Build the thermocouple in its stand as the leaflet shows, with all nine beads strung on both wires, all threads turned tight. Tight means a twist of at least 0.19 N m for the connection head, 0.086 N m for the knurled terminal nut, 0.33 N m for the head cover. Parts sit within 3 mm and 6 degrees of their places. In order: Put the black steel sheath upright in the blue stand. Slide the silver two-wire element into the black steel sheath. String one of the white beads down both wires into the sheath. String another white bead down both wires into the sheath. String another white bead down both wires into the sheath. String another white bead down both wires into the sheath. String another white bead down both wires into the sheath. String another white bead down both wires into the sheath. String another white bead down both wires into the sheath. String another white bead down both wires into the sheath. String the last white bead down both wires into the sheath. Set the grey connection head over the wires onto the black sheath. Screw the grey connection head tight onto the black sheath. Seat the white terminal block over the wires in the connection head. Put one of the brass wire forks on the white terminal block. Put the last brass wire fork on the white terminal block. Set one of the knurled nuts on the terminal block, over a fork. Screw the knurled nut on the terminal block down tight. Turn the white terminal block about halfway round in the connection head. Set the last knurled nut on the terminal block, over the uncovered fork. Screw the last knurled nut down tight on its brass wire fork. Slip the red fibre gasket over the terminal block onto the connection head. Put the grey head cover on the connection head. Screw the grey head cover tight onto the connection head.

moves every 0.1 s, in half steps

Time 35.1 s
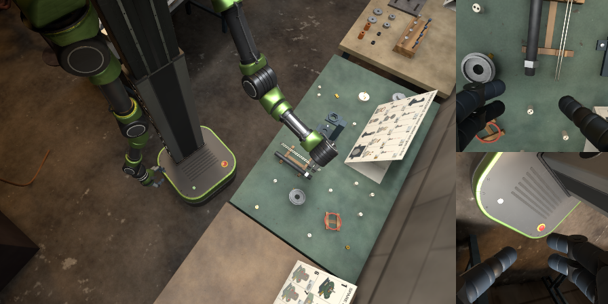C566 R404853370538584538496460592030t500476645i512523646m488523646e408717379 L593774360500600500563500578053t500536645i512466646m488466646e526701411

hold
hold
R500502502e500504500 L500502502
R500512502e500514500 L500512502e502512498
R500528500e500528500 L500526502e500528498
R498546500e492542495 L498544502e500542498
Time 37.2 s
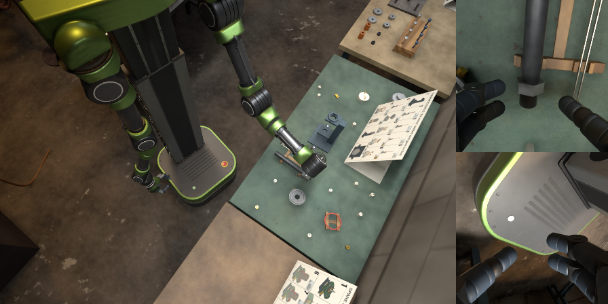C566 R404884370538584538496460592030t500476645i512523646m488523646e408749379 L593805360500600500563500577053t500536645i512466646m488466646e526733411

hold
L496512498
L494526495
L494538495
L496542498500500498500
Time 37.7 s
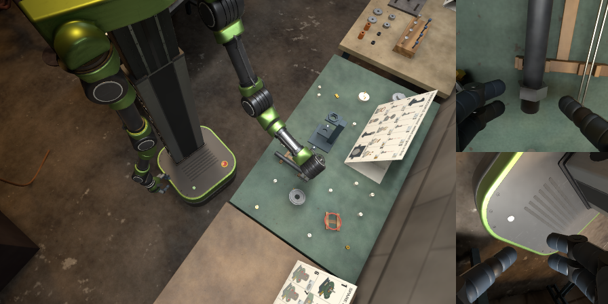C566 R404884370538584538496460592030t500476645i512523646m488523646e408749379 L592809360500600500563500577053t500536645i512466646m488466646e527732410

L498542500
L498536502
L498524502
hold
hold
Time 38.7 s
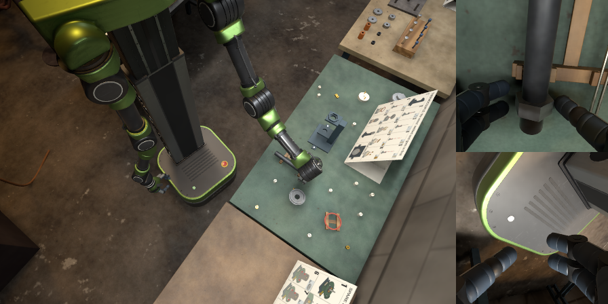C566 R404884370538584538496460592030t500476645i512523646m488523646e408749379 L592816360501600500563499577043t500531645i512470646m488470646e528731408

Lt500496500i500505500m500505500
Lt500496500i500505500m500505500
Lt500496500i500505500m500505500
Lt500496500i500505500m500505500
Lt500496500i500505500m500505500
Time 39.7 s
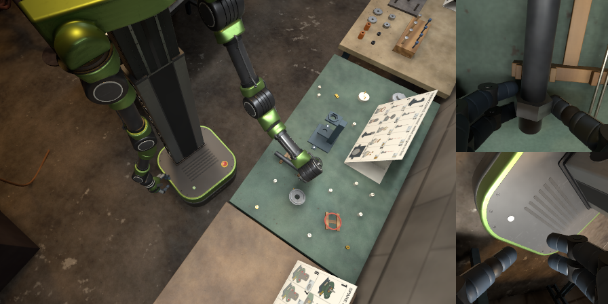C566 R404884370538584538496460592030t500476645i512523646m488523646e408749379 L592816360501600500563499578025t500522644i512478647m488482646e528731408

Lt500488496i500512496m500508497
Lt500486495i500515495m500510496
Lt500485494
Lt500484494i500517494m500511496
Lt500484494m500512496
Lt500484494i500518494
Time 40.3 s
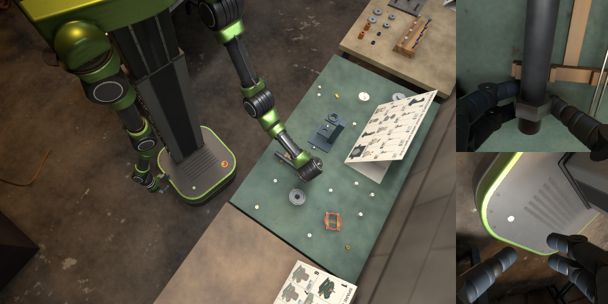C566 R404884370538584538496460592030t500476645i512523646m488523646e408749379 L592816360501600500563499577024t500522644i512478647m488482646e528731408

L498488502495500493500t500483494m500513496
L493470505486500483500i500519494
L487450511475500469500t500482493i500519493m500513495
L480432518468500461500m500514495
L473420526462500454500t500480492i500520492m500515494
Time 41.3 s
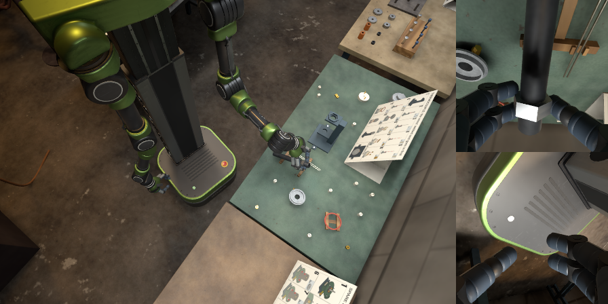C566 R404884370538584538496460592030t500476645i512523646m488523646e408749379 L584792367546581463563500578024t500521644i512478646m488483646e496749444

L437434550460500452500
L432442554460500452500
L428452555460502452500
L426460557460502454500
L424468559462502454500
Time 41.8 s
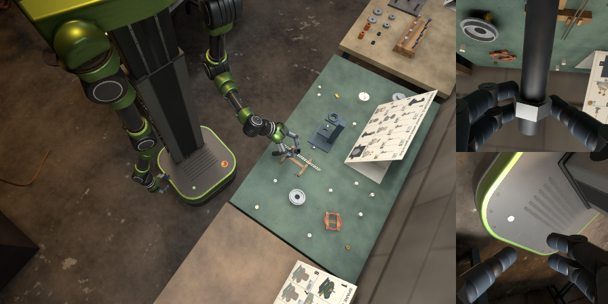C566 R404884370538584538496460592030t500476645i512523646m488523646e408749379 L571780377569547444563500578023t500521644i512478646m488483646e481746470

L424474561462502452500
L424476561462502452500
L426472559462502454500
L437464552466502460500
L450458541473500467500i500523491
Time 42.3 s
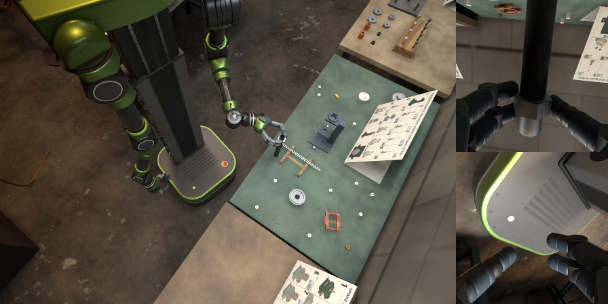C566 R404884370538584538496460592030t500476645i512523646m488523646e408749379 L556773389577507437564500577023t500521644i512478647m488484646e482740489

L469460525
L491466507495498493500
L510470499502496502500
L524468500504492504500
L539456510502484502500
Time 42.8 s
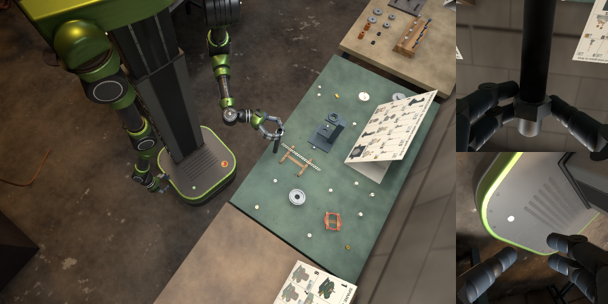C566 R404884370538584538496460592030t500476645i512523646m488523646e408749379 L553767392578499438562500578023t500521644i512479646m488484646e484739492

L555438517500476500500
L572422525500466500500
L583408530500460500500
L591400535500454500500t500485494i500514495m500512495
L595398535500452500500t500492498i500506499m500508498
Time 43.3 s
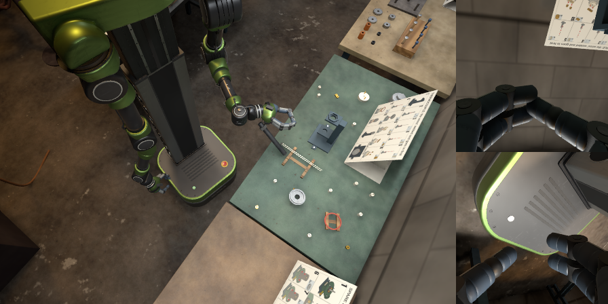C566 R404884370538584538496460592030t500476645i512523646m488523646e408749379 L567752396589500455545500589000t500504637i512496640m488496641e478742484

L597400536500454500500t500512508i500491506m500493505
L570430525500466502500t500509508i500494506m500495505
L539462516t500507506i500496505m500497504
L512486505t500500502i500501502m500501502
Lt500496500i500504500m500504500
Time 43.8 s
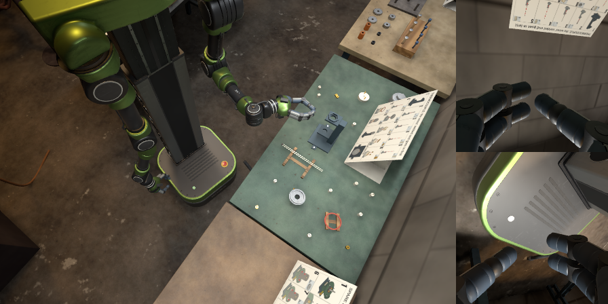C566 R404884370538584538496460592030t500476645i512523646m488523646e408749379 L582737402598500478522500598003t500511645i512491647m488492647e480746471

Lt500496500i500505500m500504500
Lt500496500
Lt500494498i500505498m500505498
Lt500485492i500512494m500512494
Lt500478486i500519490m500519490
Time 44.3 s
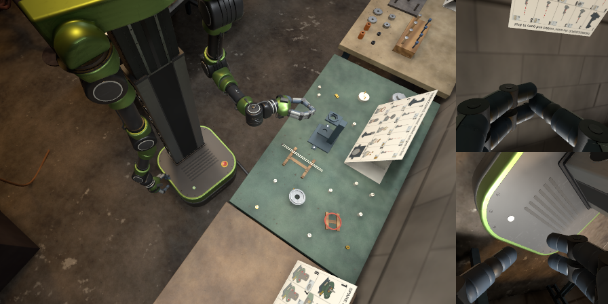C566 R404884370538584538496460592030t500476645i512523646m488523646e408749379 L582737402598500478522500598000t500505644i512497646m488497646e480746470

Lt500482489i500515492m500515492
Lt500490495i500509496m500509496
Lt500497499i500503499m500503499
Lt500503502i500498501m500499501 B499500500
Lt500502501 B491500500
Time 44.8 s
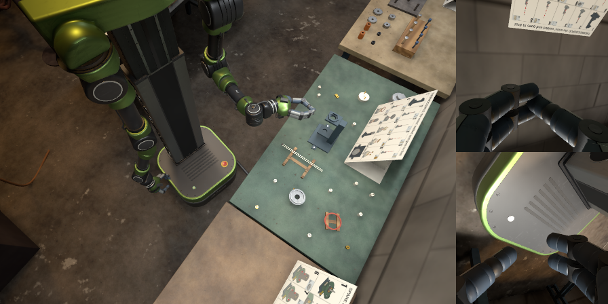C566 R404884370538584538496460592030t500476645i512523646m488523646e407749379 L582737402598500478522500598000t500505644i512497646m488498646e480746470

Lm500499500 B477500500
B463500500
B452500500
B444500500
B442500500
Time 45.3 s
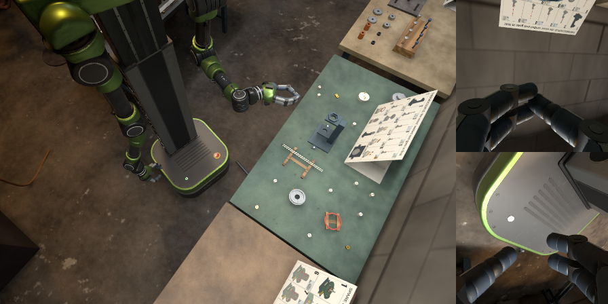C566 R388884389538584538496460592030t500476645i512523646m488523646e394749395 L566737421598500478522500598000t500505644i512497646m488497646e466746487

Lm500501500 B445500500
B452500499
B462500499
B476500500
B490500500
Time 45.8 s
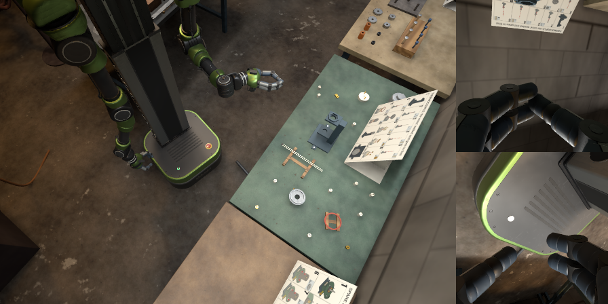C566 R375884405538584538496461592030t500476645i512523646m488523646e378749413 L552736437598500478522500598000t500505644i512497646m488497646e451746504

hold
hold
hold
hold
hold
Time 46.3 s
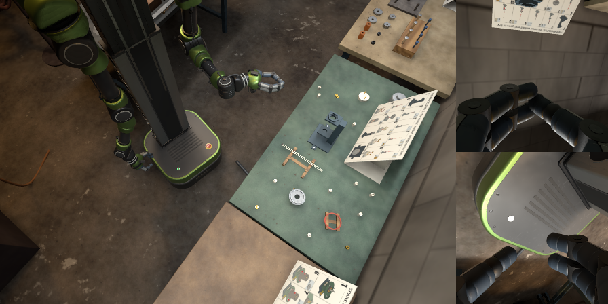C566 R375884404538584538496460592030t500476645i512523646m488523646e378749413 L553737436598500478522500598000t500505644i512497646m488497646e451746505

Li500501500
hold
hold
R487498493498500504500 L494514497496496502500
R471496485497500506500 L488530497489490505500t500507501i500493501m500493501
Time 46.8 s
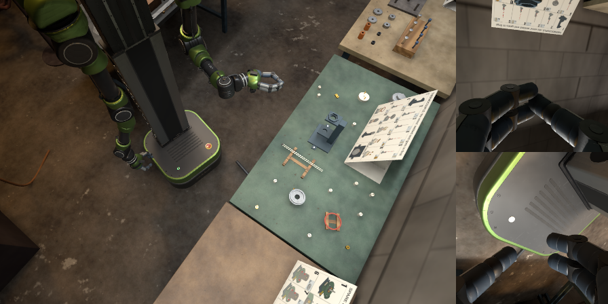C566 R374884404538585538497460592030t500476645i512523646m488523646e378749413 L553737436598500478522500598000t500505644i512497646m488497646e451746505

R448492473495500512500 L476556496477480510500t500520502i500481501m500485501
R427488461490500515500 L469578493466470517500t500527502i500477501m500472501
R406482451488500521500 L461602488449466525500t500523500i500475500m500476500
R393476441488500523500 L455618488432468534500m500481499
R385470439488500525500 L453622487416468538500m500491499
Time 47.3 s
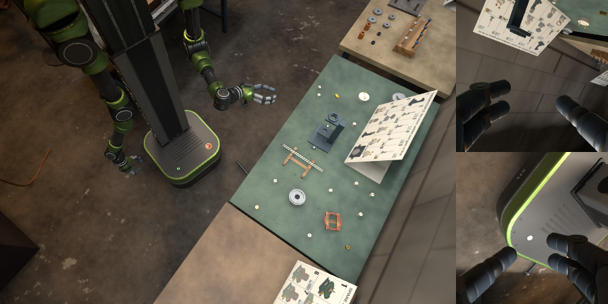C566 R356881395526591532501467594030t500476645i512523646m488523646e379749414 L545757434599512497499535594048t500534645i512469647m488469647e456748499

R382464436485500527500 L453618491403466543500
R383458438485500527500 L457606492399456544500t500501500
R385452439485500527500 L461598492401446547500
R387446439485500527500 L465590491407436551500
R389442441485500527500 L467588491414428556500
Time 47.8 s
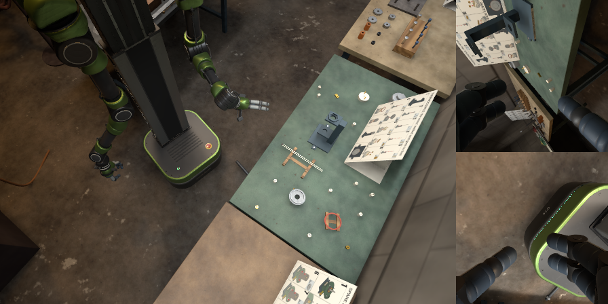C566 R334873383510597523506476597030t500476645i512523646m488523646e379749413 L538778433591541510460577550051t500535645i512466647m488466646e457748496

R391436441485500527500 L469586491424422561500
R393432443485500527500 L469588491433420568500
R397426446485500527500 L467596491442420575500
R401420448485500527500 L465604491450424584500
R405414449485500527500 L463614490455432586500
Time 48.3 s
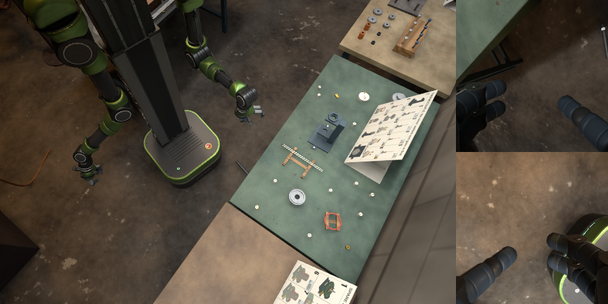C566 R312859371491599513510488599030t500476645i512523646m488523646e378749413 L530799431549584522418553479051t500535645i512466647m488466646e460749487

R406410451485500527500 L463618492458440582500
R410406453485500527500 L462612494459452566500
R412402455485500527500 L464598497461460546500
R418398458485500527500 L472576497471472527500
R420394458485500527500 L478554498480482516500
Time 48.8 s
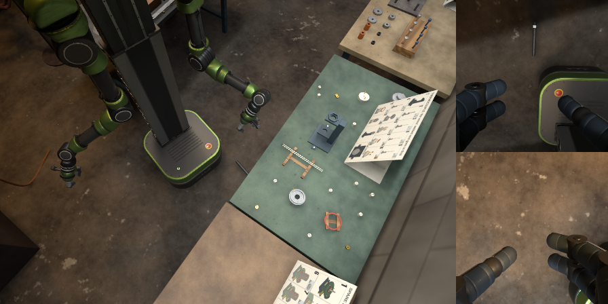C566 R292839360472596503511500599030t500476645i512523646m488523646e378749413 L521821430501600505419504442051t500535645i512466647m488466646e464749483

R425390461485500527500 L488530499
R431390463485500527500 L494514499494496503500
R441396468486500525500
R450408473488500521500
R462428482490500517500
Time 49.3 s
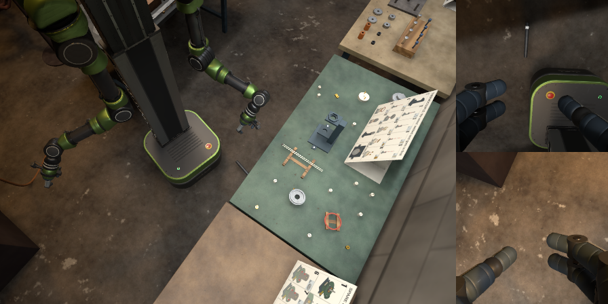C566 R278817353456590494510512599030t500476645i512523646m488523646e378749413 L520825429497600500421498439051t500535645i512466647m488466646e464749484

R473450487495500512500
R484472494497500508500
R492486497
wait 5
R502500502
hold
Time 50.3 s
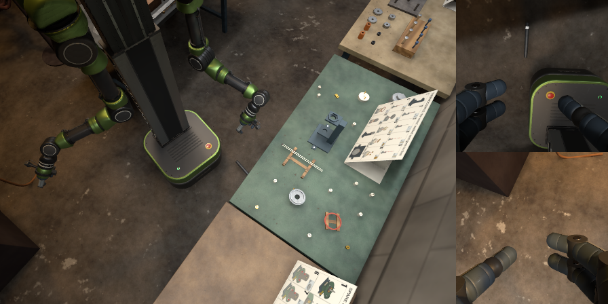C566 R275811351451587492509514599030t500476645i512523646m488523646e378749413 L520825429497600500421498439051t500535645i512466647m488466646e464749484

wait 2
L500500502
R500502502 L500504502
R500510502e500512500 L500510502e500512500
R500520502e500522500 L500520502e500522500
R500532502e500534500 L500530502e500534500
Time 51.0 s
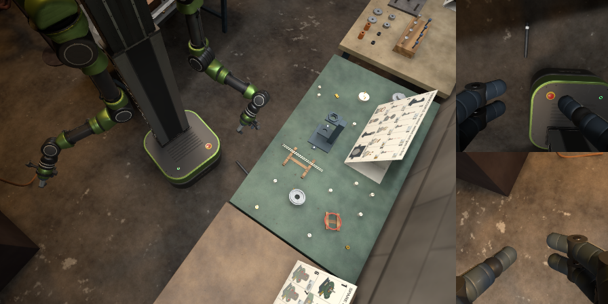C566 R275812351451587492509514599030t500476645i512523646m488523646e378750413 L520827429497600500421498439051t500535645i512466647m488466646e464750484

R500540500e500542500 L500540502e500542500
R500550500e500548500 L500550502e500548500
R500558500e498552500 L500560502e502552498
R500562502e498554500 L500562500e502554498
R500560502e498554500 L500560500e502554498
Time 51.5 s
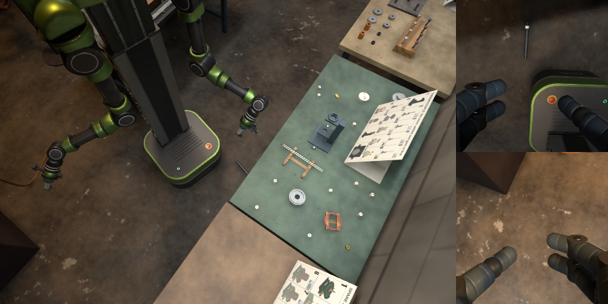C566 R275823351451587492509514599030t500476645i512523646m488523646e378760413 L520838429497600500421498439051t500535645i512466647m488466646e464760483

R500556502e500554500 L500556500e500554500
R500552502e500554500 L500552502e500554500
R500552502e500554500 L500552502e500554500
R500552502e500554500 L500554502e500554500
R500554502e500554500 L498556500e500554500
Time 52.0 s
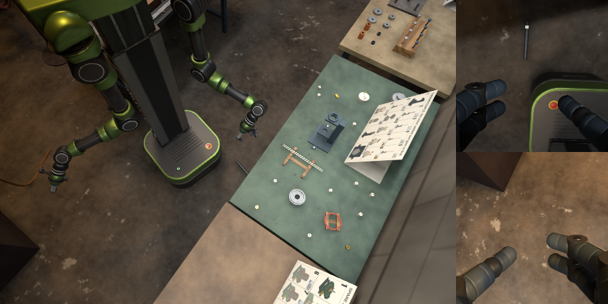C566 R275835351451587492509514599030t500476645i512523646m488523646e378771413 L520849429497600500421498439051t500535645i512466647m488466646e465771483

R500554502e500554500 L500554500e500554500
R500552500e500554500 L500550500e500554500
R500552500e500554500 L500552502e500554500
R500552500e500554500 L500552502e500554500
R498552502e500554500 L500552502e500554500
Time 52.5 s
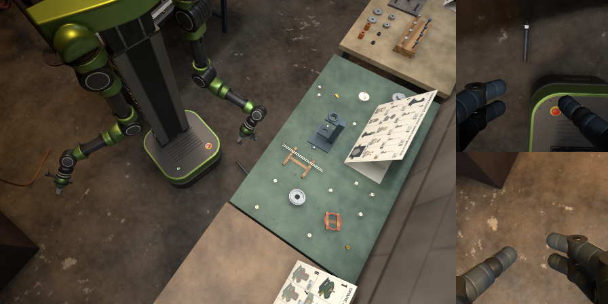C566 R275846351451587492509514599030t500476645i512523646m488523646e378783413 L520861429497600500421498439051t500535645i512466647m488466646e465783483

R498554502e500554500 L500554502e500554500
R500552502e500554500 L500554500e500554500
R500554502e500554500 L500556500e500554500
R500552502e500554500 L500552500e500554500
R500554500e500554500 L500554502e500554500
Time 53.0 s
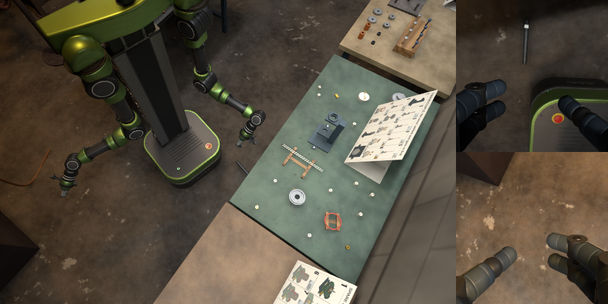C566 R275857351451587492509514599030t500476645i512523646m488523646e378794413 L520872429497600500421498439051t500535645i512466647m488466646e465794483

R500552500e500554500 L500550502e498554500
R500552500e500554500 L500552502e500554500
R500552502e500554500 L500552500e500554500
R500552502e500554500 L500552500e500554500
R500552502e500554500 L500554500e500554500
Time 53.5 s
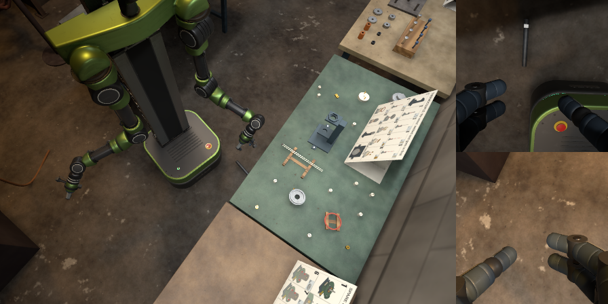C566 R275867351451587492509514599030t500476645i512523646m488523646e378805413 L520882429497600500421498439051t500535645i512466647m488466646e465805483

R500554502e500554500 L500554502e500554500
R500552500e500554500 L500552502e500554500
R500554500e500554500 L500554502e500554500
R500552500e500554500 L500552500e500554500
R500552502e500554500 L498552500e500554500
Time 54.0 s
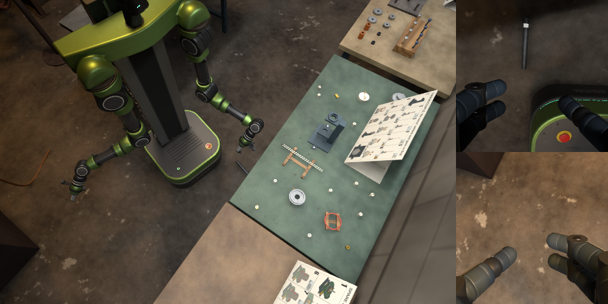C566 R275878351451587492509514599030t500476645i512523646m488523646e378816413 L520893429497600500421498439051t500535645i512466647m488466646e465816483

R500546502e502554500 L500546500e498554502
R500538502e502552500 L500538502e496552502
R500528500e502540500 L500528502e498540502
R500518500e500524500 L500518502e498524500
hold
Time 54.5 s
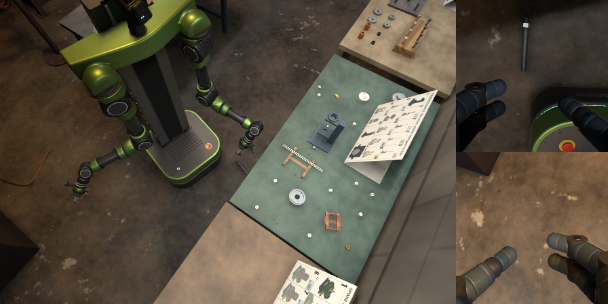C566 R275887351451587492509514599030t500476645i512523646m488523646e378826413 L520902429497600500421498439051t500535645i512466647m488466646e464826484

hold
hold
hold
R500502502 L500502500
R500506502e500508500 L500508500e500508500
R500516502e500516500 L500516500e500516500
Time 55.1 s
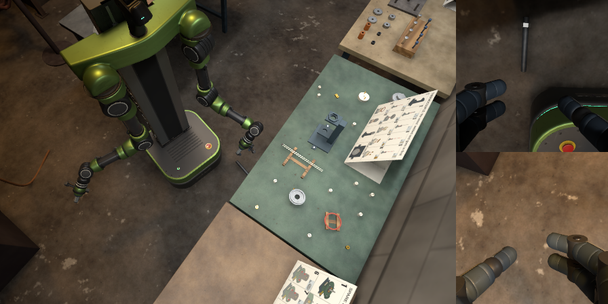C566 R275888351451587492509514599030t500476645i512523646m488523646e378826413 L520903429497600500421498439051t500535645i512466647m488466646e464826484

R500526502e500526500 L500524500e500526500
R500534500e500536500 L500534500e500536500
R500544500e500546500 L500544500e500546500
R500554500e500552500 L500554502e500552500
R500562500e498554500 L500562502e502554500
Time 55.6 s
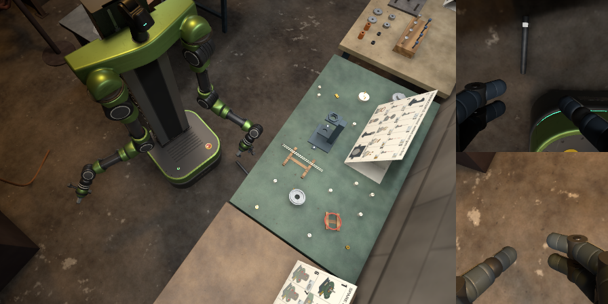C566 R275896351451587492509514599030t500476645i512523646m488523646e378834413 L520910429497600500421498439051t500535645i512466647m488466646e464834484

R500564502e498554498 L500566502e502554498
R500560502e498554500 L500560500e502554498
R500556502e500554500 L500556500e500554500
R500552500e500554500 L500552500e500554500
R500554500e500554500 L500554500e500554500
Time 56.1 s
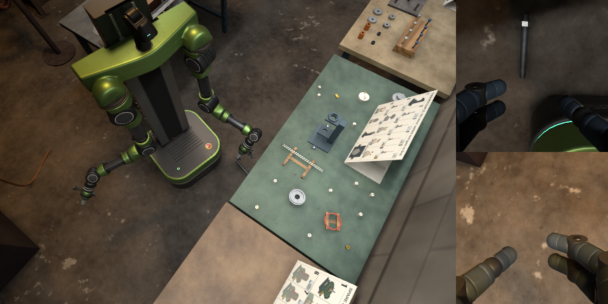C566 R275908351451587492509514599030t500476645i512523646m488523646e378845413 L520923429497600500421498439051t500535645i512466647m488466646e465845483

R500554500e500554500 L498554500e500554500
R500552502e500554500 L500554500e500554500
R500554502e500554500 L500554500e500554500
R500552502e500554500 L500552502e500554500
R500552500e500554500 L500552502e500554500
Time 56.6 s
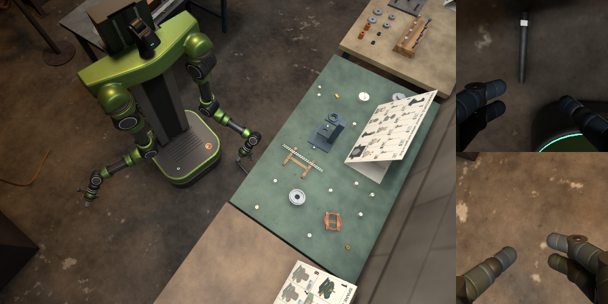C566 R275920351451587492509514599030t500476645i512523646m488523646e378856413 L520934429497600500421498439051t500535645i512466647m488466646e465856483

R500554500e500554500 L500554500e500554500
R500554500e500554500 L500554500e500554500
R500552500e500554500 L500552500e500554500
R500552500e500554500 L500552500e500554500
R500552500e500554500 L500552500e500554500
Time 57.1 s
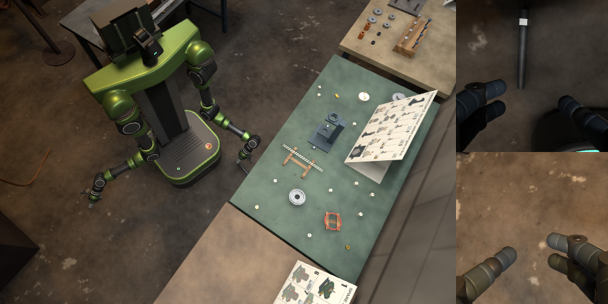C566 R275931351451587492509514599030t500476645i512523646m488523646e378867413 L520945429497600500421498439051t500535645i512466647m488466646e465867483

R500554502e500554500 L500554500e500554500
R500552502e500554500 L500552500e500554500
R500552502e500554500 L500552502e500554500
R500552500e500554500 L500552502e500554500
R500554500e500554500 L500554502e500554500
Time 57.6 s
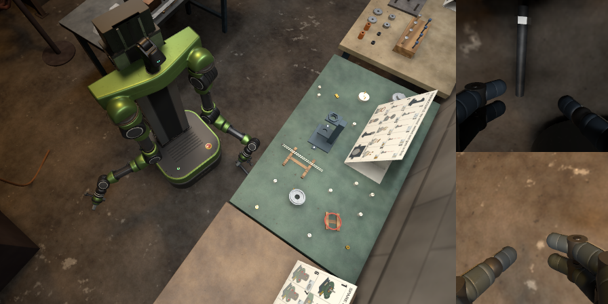C566 R275942351451587492509514599030t500476645i512523646m488523646e378879413 L520957429497600500421498439051t500535645i512466647m488466646e464879483

R500554500e498554500 L500556500e500554500
R500552500e500554500 L500554500e500554500
R500552500e500554500 L500552500e500554500
R500552500e500554500 L500552500e500554500
R500554500e500554500 L500554500e500554500
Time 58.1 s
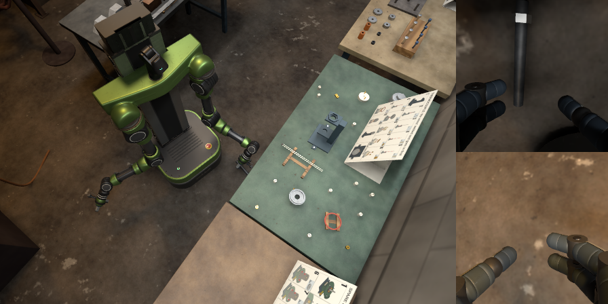C566 R275953351451587492509514599030t500476645i512523646m488523646e378890413 L520968429497600500421498439051t500535645i512466647m488466646e465890483

R500554500e500554500 L500554500e500554500
R500550500e500554500 L500550500e500554500
R500542500e502554500 L500542500e498554502
R500534502e502546500 L500534500e496546502
R500524502e502534500 L500524500e498534502
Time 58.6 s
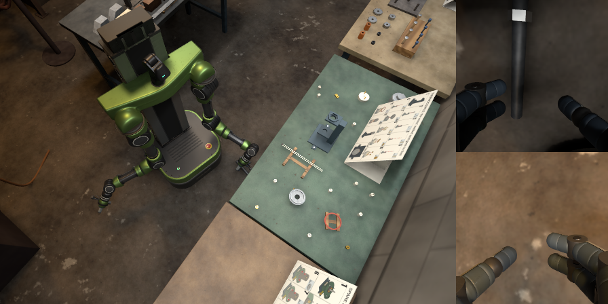C566 R275963351451587492509514599030t500476645i512523646m488523646e378901413 L520978429497600500421498439051t500535645i512466647m488466646e464901484

hold
hold
hold
hold
L509506495
L517512488
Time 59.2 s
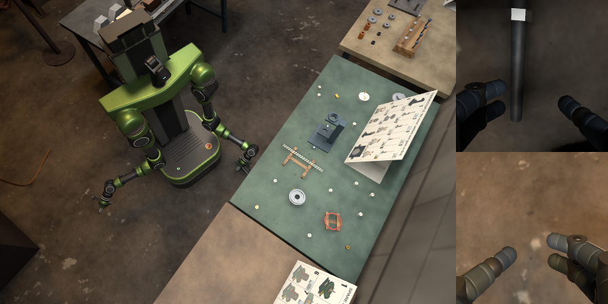C566 R275965351451587492509514599030t500476645i512523646m488523646e378903413 L520980429497600500421498439051t500535645i512466647m488466646e464903483

L532522477
L543530468500498498500
L556536459
L561540456498498496500
L560538458
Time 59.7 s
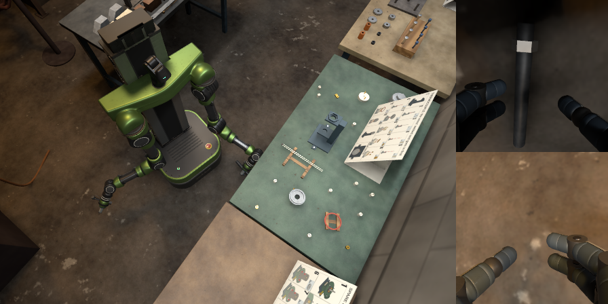C566 R275965351451587492509514599030t500476645i512523646m488523646e378903413 L529986422498600501422499438051t500535645i512466647m488466646e475902476

L554536461498498496500
L543526470
L530520479
L517510488
hold
